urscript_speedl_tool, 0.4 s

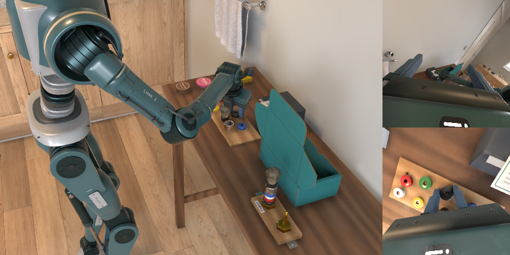R 151 939 1255, 16 94 30, 84 2 -54, 33. L -106 442 1476, 89 7 -46, -43 -23 -87, 110. Base. Camera 962, 0 63 78, 100 1 0

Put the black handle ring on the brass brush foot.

speedl(in_tool([0.029, 0.008, -0.139, 0.00, 0.00, 0.00]), a=5) # right
rq_move(255) # right
speedl(in_tool([0.000, 0.000, 0.000, 0.00, 0.00, 0.00]), a=5) # left
rq_move(0) # left
set_base([0.000, 0.000, 0.000])
